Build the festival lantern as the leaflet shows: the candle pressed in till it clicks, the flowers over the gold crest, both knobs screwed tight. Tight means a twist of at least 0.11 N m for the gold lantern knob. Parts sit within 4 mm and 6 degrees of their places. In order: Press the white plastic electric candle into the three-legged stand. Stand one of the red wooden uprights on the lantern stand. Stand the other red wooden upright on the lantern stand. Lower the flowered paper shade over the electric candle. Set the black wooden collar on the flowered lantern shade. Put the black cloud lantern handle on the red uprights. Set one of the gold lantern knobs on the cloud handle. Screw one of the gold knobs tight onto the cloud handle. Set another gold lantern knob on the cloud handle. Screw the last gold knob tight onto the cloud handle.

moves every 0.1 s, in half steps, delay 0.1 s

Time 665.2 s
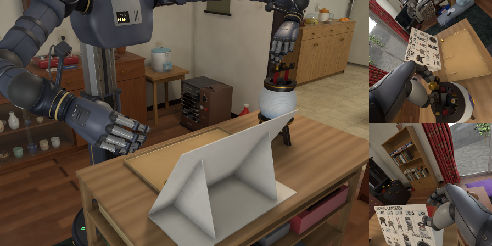C525 R476575402573548549556499417034t515523625i521571625m504571625r488572622l472574609e379562462 L585575547500600502545498589032t515477624i524430625m507430626r490459562l478460556e558519632

L500500498498418500500r500500502
L500502500498424500500r500500502e485482534
L500502500498428498500r500501501
L498502500500430500500r500501501
L498502498500428500500
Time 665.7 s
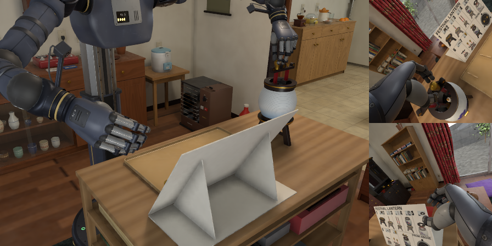C525 R476575402573548548556499417034t515523625i521571625m504571625r488572622l472574609e379562462 L585574547500600500471500596032t515477624i524430625m507430626r490459566l479461559e553514644

L500502498500424500500
L500502498500420500500
L500502498502412500500
L502502498502402500500
L502502498502394498500
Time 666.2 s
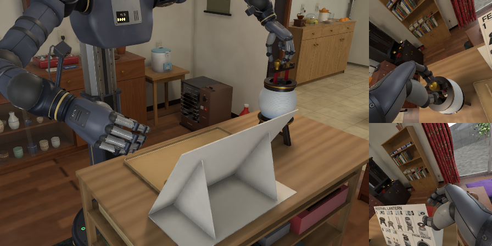C525 R476575402573548548556499417034t515523625i521571625m504571625r488572622l472574609e379562462 L585574546499600500414499551032t515477624i524430625m507430626r490460566l479461559e555512639

L500502498502388498500
L500504500502384500500e513486392
L500504500502382502500
L498502500502410500500
L496504500502456500500
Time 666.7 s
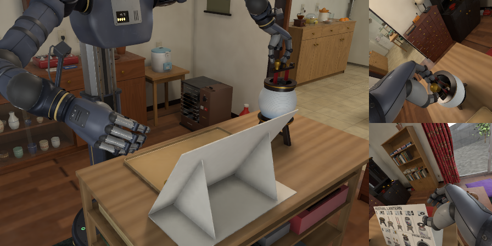C525 R475576402573548548556499417034t515523625i521571625m504571625r488572622l472574609e379562462 L585574546500600499413500451032t515477624i524430625m507430626r490460566l479461559e559510613

hold
L498502502
hold
L500504498t500496500i500504500m500506499
L500510496500500502500
